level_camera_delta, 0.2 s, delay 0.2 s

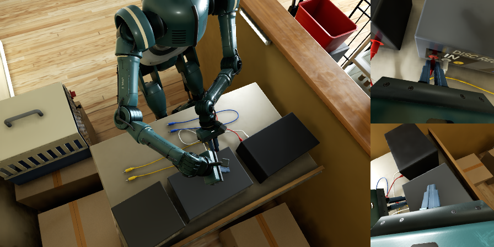R 214 937 310, 71 69 14, 20 -1 -98, 0. L 198 1050 438, 31 77 -55, -87 0 -49, 11. Base. Camera 1834, 6 88 47, 100 -6 0

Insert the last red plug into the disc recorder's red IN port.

R510530502500491503500 L501500499500500500489 B500500500
